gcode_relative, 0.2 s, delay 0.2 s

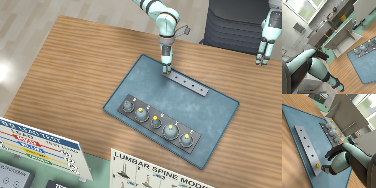R 420 -266 74, 1 0 -100, 100 9 1, 22, tips 12 22 104, 20 56 105, 6 57 105. L 494 24 415, 0 0 -100, -100 0 0, 81, tips 13 10 103, 18 -89 104, 3 -90 105. Camera 991 -110 1103, -37 -21 -90, -26 96 -11

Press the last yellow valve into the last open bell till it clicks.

T1 G91 G1 X-0.4 Y-0.3 Z-1.7 A0.0 B0.0 C0.0 S21.9
